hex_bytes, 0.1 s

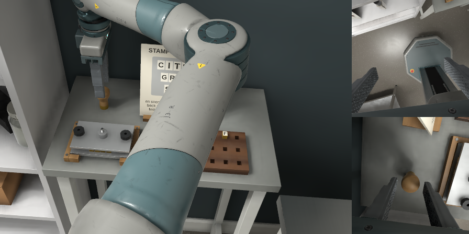R -156 634 717, 0 100 0, -4 0 -100, 50. L -425 378 412, 0 100 0, 98 0 -19, 128. Camera 1611, 4 72 70, 100 -6 0

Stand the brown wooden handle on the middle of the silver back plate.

7FF80184E8008008009B5800800800800800800000
